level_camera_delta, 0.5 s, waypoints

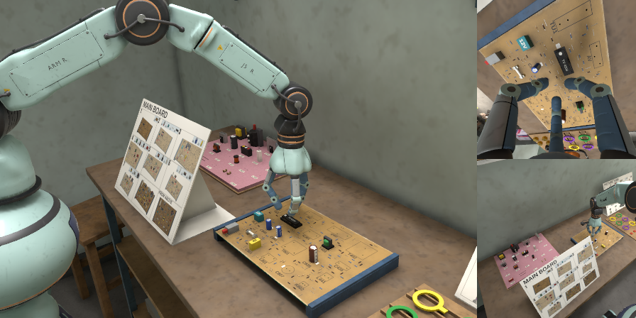R 68 531 916, -9 99 -7, 94 6 -34, 31, tips 0 -23 146, 20 12 146, -20 12 146. Base. Camera 626, -4 40 92, 100 9 0

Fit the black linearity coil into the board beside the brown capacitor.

R444500690506482497501t500500500i500500500m500500500 B500500500
